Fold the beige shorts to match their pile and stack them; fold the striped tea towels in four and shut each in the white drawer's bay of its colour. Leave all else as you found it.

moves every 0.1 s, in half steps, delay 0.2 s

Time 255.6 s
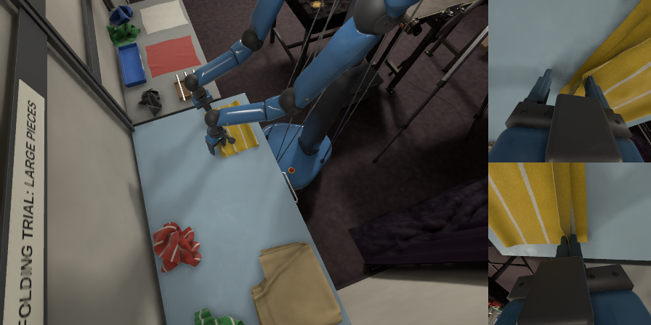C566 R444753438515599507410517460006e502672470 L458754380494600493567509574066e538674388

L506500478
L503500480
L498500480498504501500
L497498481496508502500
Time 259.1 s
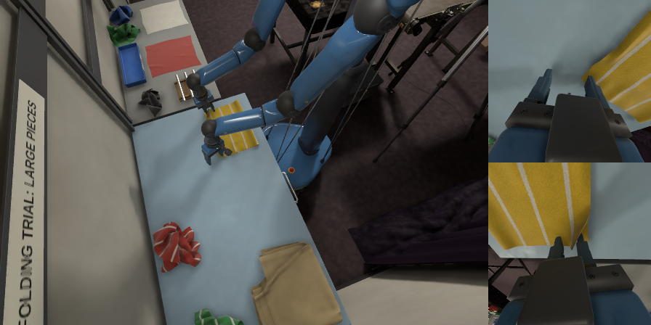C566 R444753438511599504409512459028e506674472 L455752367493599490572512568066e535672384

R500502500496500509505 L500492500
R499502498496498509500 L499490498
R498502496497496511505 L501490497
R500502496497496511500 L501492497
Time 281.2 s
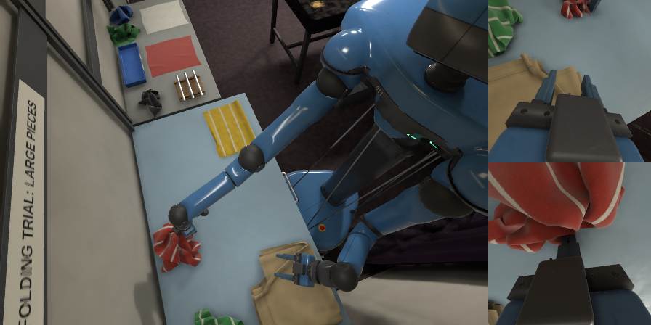C566 R430756282488599490436500577003e500683335 L521727249424564513517500599051e615735284

hold
hold
R500500500500500500495
hold
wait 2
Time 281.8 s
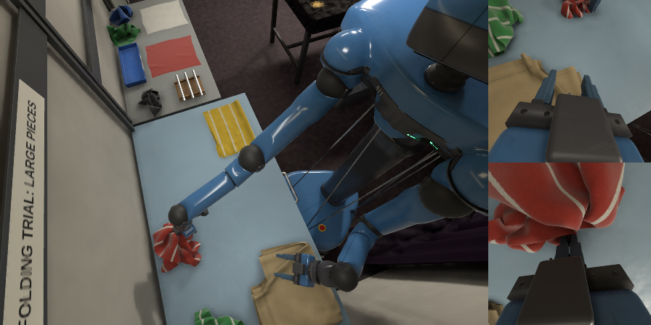C566 R430756282488599490436500577008e500683334 L521727249424564513517500599051e615735284

hold
hold
R501500502
R505498504
R506490506
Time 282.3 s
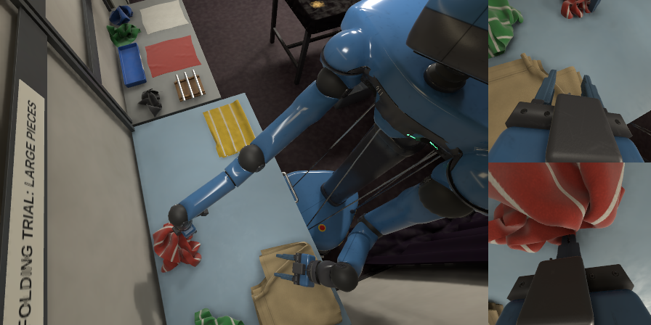C566 R430756282488599490436500577003e500683334 L521727249424564513517500599051e615735285

R507478505
R510468506498500501500
R513466507497498504500
R516464509497494506500
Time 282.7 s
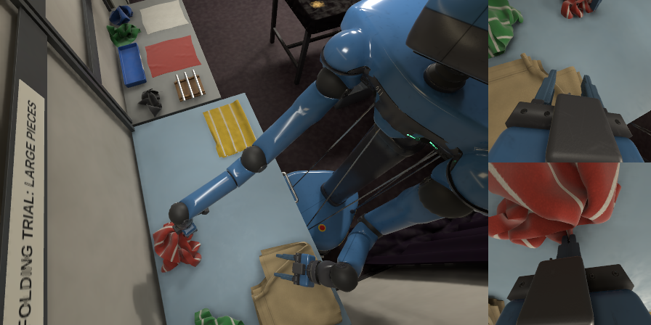C566 R431752283488599490436500577003e502688336 L521727249425564513517500599051e615735284

R520462512496490509500
R523462513495488512500
R525462512493486513500
R525464512493486513500
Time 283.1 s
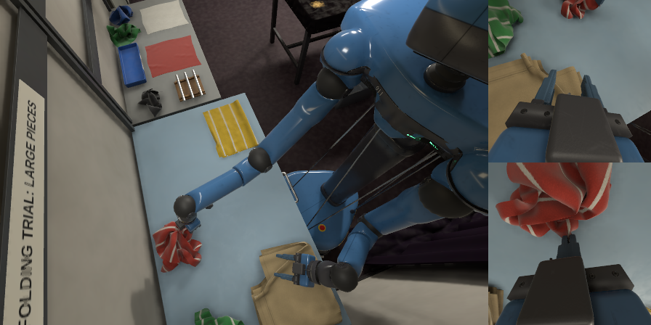C566 R435744286482597486432499573003e508699340 L521727249425564513517500599051e615735284

R524466510494486515500
R524466510496486514500
R521466509496488514500
R521466509498490513500
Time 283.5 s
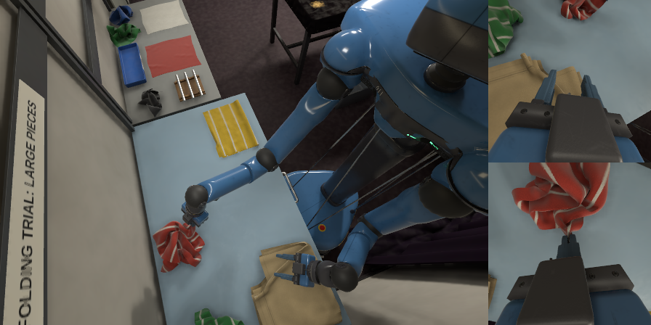C566 R440736288474594478425494566003e515708345 L521727249425564513517500599051e615735284

R521466509498490513500
R520468507498488513500
R520468507499488512500
R520468507499490512500
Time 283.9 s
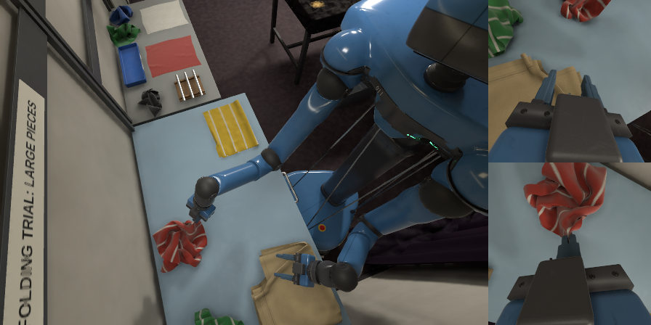C566 R445727291466590473420487558003e521714348 L521727249424564513517500599051e615735284

R522468506499490510500
R519472506499490510500
R516476505499492510500
R514484504499494507500
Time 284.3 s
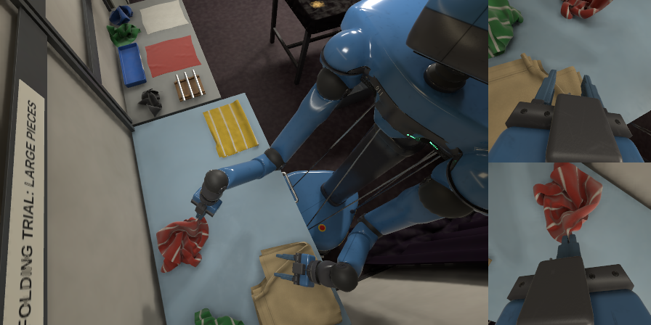C566 R449721292461587470417481553003e523716349 L521727249424564513517500599051e615735284

R508488502500496504500
R503494501499498503500
R500498500
hold
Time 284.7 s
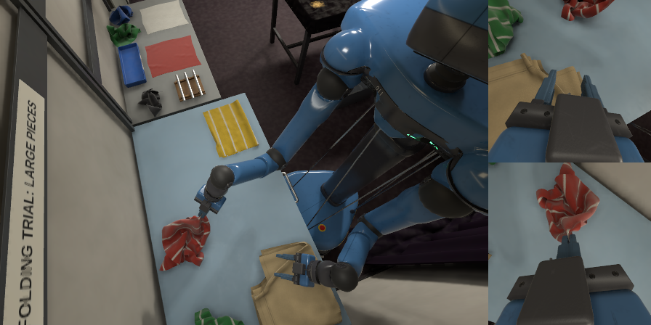C566 R452718293458585468416478550003e525718350 L521727249424564513517500599051e615735284

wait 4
R500496500 L500496500
R500490500e500490500 L500490500e500490500
R501480502e500478500 L500480500e501478502
R501470502e501468502 L503470501e501468502
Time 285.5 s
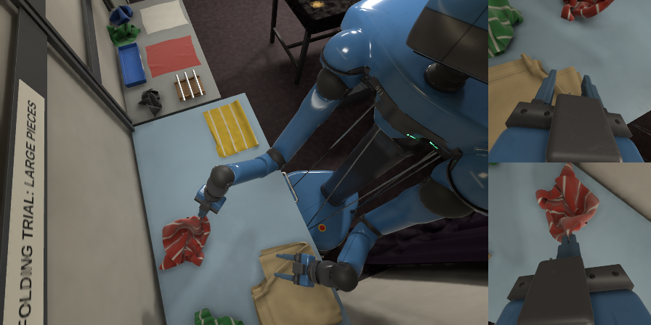C566 R452718293458585467416478550003e525718350 L521726249425564513517500599051e615735284

R501460502e500462500 L503460501e500462500
R500450500e496456497 L500450500e496458497
R500446500e495454496 L500446500e494458494
R502454499e498458496 L500454500e496460497
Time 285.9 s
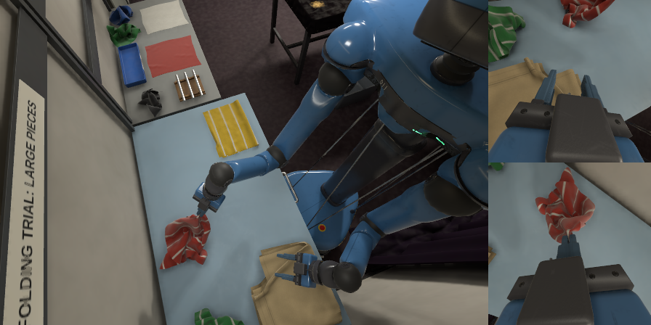C566 R452711293458585467416478550003e525712350 L521720249424564513517500599051e615728284

R502460499e500460500 L500460500e500460500
R500460500e500460500 L501460502e501460502
R500458500e500460500 L501460502e500460500
R501460502e500460500 L500462500e501460502
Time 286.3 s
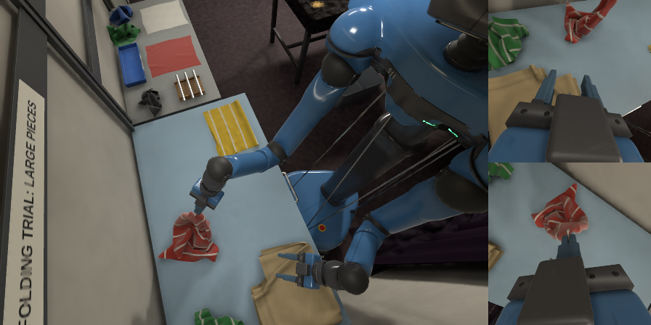C566 R452701293458585467416478550003e525702350 L521709249425564513517500599051e614719284

R501460502e500460500 L500460500e500460500
R500462500e500460500 L500462500e501460502
R500460500e500460500 L500460500e501460502
R500458500e500460500 L501458502e500460500
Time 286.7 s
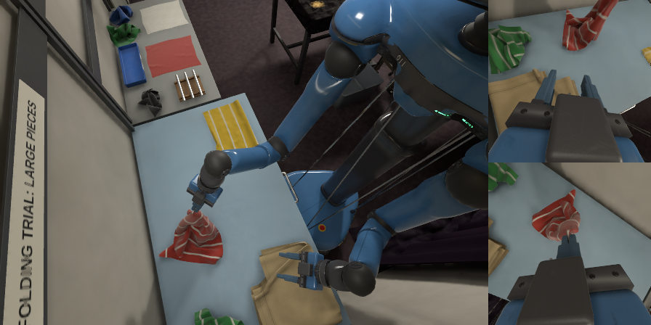C566 R452691293458585467416478550003e525693350 L521700249425564513517500599051e614710284

R500458500e500460500 L503458501e500460500
R500460500e500460500 L502460499e500460500
R500462500e500460500 L500462500e500460500
R500460500e500460500 L500460500e500460500
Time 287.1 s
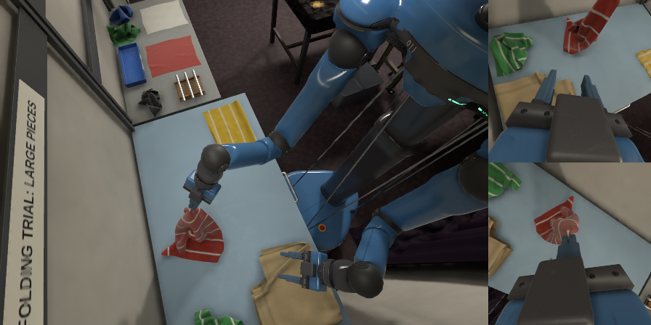C566 R452682293458585467416478550003e525684350 L521691249425564513517500599051e614701284

R501460502e500460500 L500460500e500460500
R501460502e500460500 L500460500e500460500
R500460500e500460500 L500460500e501460502
R502464499e503462501 L501464502e504460503
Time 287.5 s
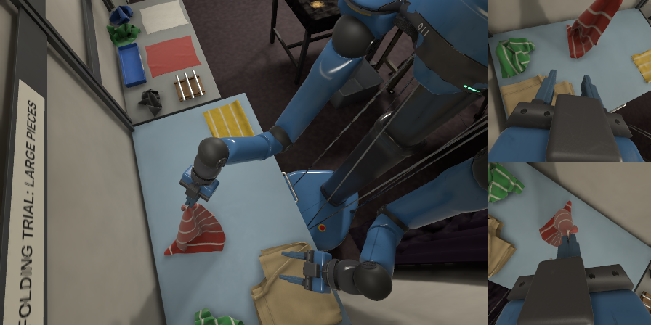C566 R452674293458585467416478550003e525675350 L521682249425564513517500599051e614692284

R502472499e506466503 L501474502e507462505
R501484502e504478503 L500484500e505474504
R501492502
R500498500
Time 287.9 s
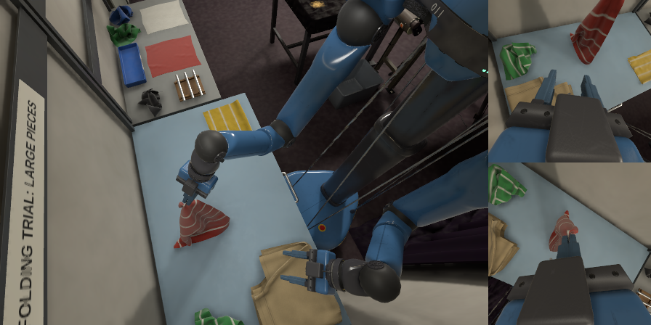C566 R452666293458585467416478550003e525667350 L521675249425564513517500599051e615683284

hold
hold
hold
hold
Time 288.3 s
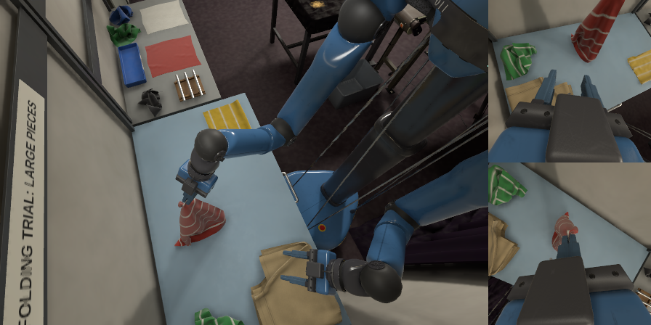C566 R452666293458585467416478550003e526666351 L521674249425564513517500599051e615682285

hold
hold
R501496502502498504500
R503492501503496505500
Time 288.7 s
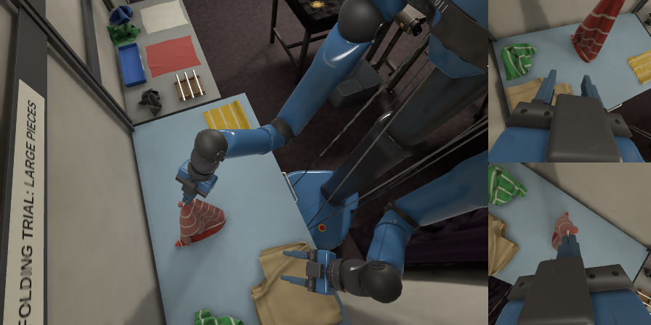C566 R452665293458585467416478550003e526666351 L521674249424564513517500599051e615682285

R505490502504494507500
R508488502506492511500
R510486501507490512500
R510482501506488515500
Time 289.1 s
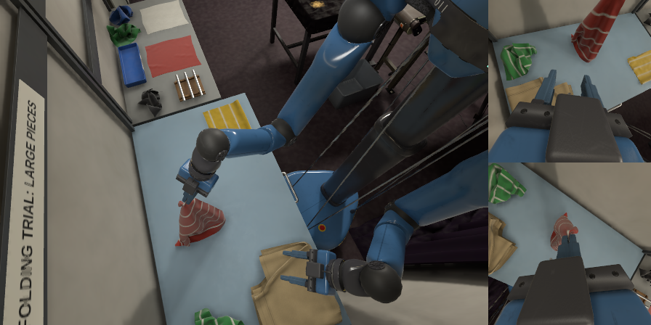C566 R452664293456584468416474547003e526666351 L521674249425564513517500599051e615682285

R510480501507488517500
R511480503510488518500
R511480503510486519500
R513478502509484520500
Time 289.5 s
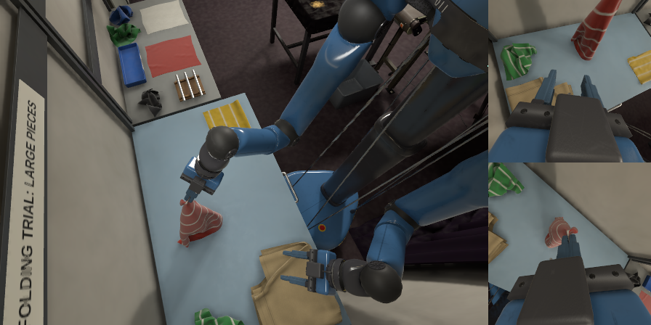C566 R455660294448579468416460537003e530668351 L521674249425564513517500599051e615682284

R513476502509486520500
R513476502510486519500
R513478502510484519500
R512478505509484520500
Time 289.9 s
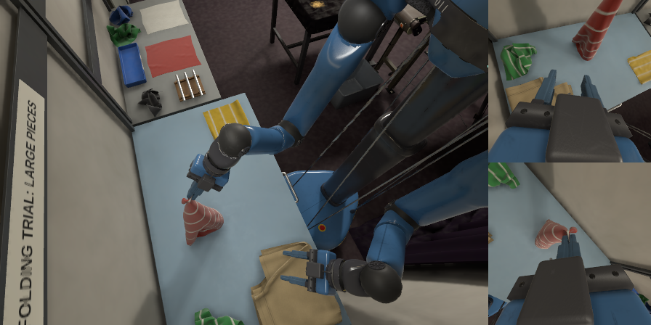C566 R457656294441574467419447526003e533670351 L521674249425564513517500599051e615682284

R514478504509484520500
R513478502510486519500
R513476502510486519500
R513478502509484520500
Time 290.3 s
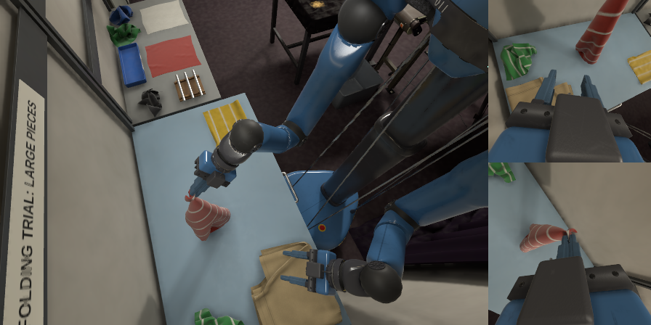C566 R460651295435567465426434512003e536672353 L521674249425564513517500599051e615682284

R511478503509484520500
R511478503509486520500
R513480502509486520500
R513480502508486519500
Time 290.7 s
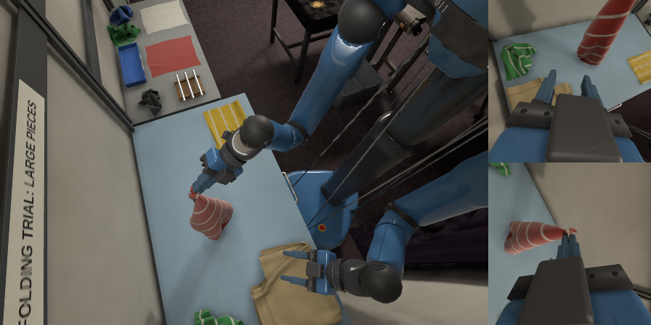C566 R463646296429558461438422497003e540674355 L521674249424564513517500599051e615682284

R511480503509488516500
R510482501509488516500
R508484502506490515500
R508486502505492513500
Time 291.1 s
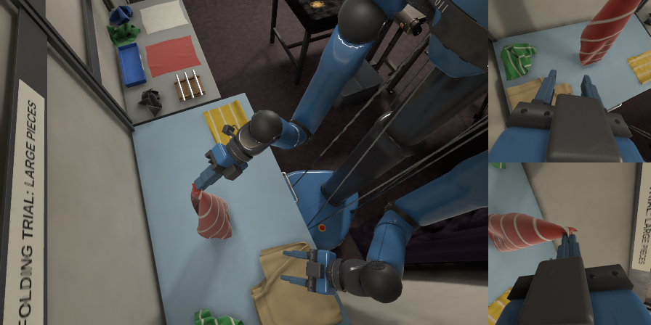C566 R465642296426551457449415487003e542675357 L521674249424564513517500599051e615682284

R508488502506492511500
R505490502505492509500
R503492501504494507500
R503494501
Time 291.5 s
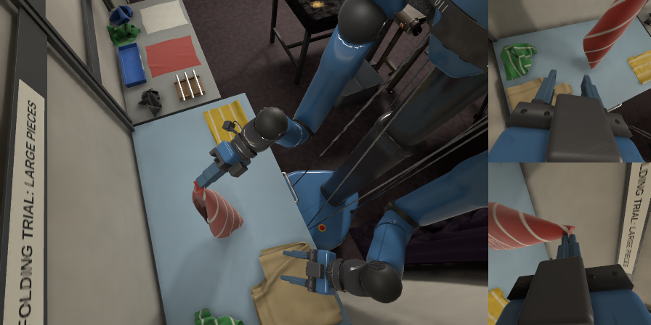C566 R467639297424546454459411480003e544676358 L521674249424564513517500599051e615682284

R503496501501498502500
hold
hold
hold
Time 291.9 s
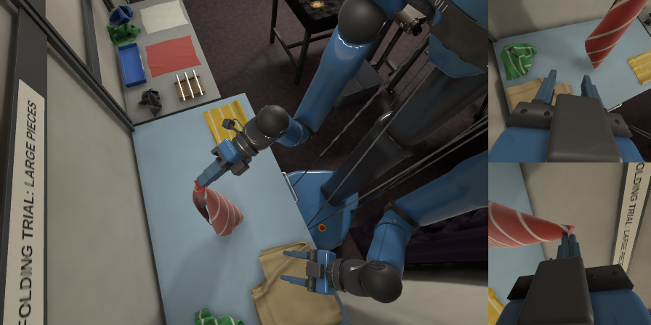C566 R467638297424544453462410477003e544676359 L521674249424564513517500599051e615682284

hold
hold
hold
hold
